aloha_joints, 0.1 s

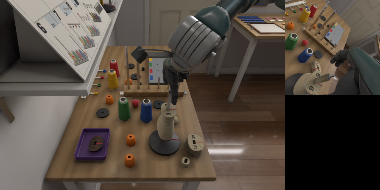R joints 114 56 -120 118 -107 105 -47, 464 -296 259, -5 -2 -100, 22 -98 1, 76, tips 15 1 124, 24 92 125, 7 92 125, -10 40 67, -21 39 60. Torso joints 735. Base. Camera 475 139 591, 13 -76 -63, -99 -16 -1
[1.997, 0.986, -2.093, 2.059, -1.871, 1.829, -0.815, 0.79, 0.015, 0.001, 0.124, 0.024, 0.092, 0.125, 0.007, 0.092, 0.125, -0.010, 0.040, 0.067, -0.021, 0.039, 0.060, 0.735, 0.000, 0.000, 0.000]

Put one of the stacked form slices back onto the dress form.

[2.011, 0.987, -2.084, 2.056, -1.863, 1.844, -0.817, 0.79, 0.015, 0.001, 0.124, 0.024, 0.092, 0.125, 0.007, 0.093, 0.125, -0.010, 0.040, 0.067, -0.021, 0.039, 0.060, 0.735, 0.000, 0.000, 0.000]
